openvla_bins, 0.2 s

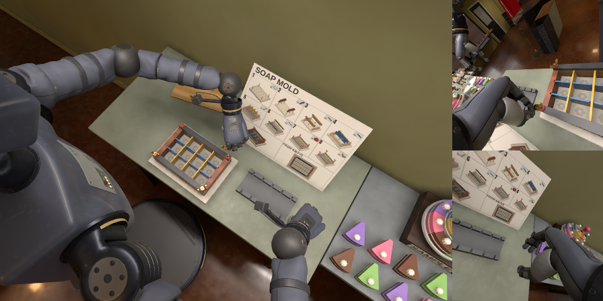R 200 202 843, -1 38 92, 75 -61 26, 36, tips 15 21 125, 24 72 126, 6 72 126, -10 40 66, -21 39 59. L 12 -13 995, -1 44 90, -17 -89 43, 0, tips 15 -37 124, 17 -50 125, 6 -45 63, -11 -43 56, -22 -42 51. Base. Camera 1054, 1 -38 -93

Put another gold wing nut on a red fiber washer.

128 128 128 128 128 128 95 128 128 128 128 128 128 128 128 128 128 128 128 128 128 128 132 139 135 127 135 141 0 128 128 128 128 128 128 128 128 128 128 128 128 128 128 128 128 128 128
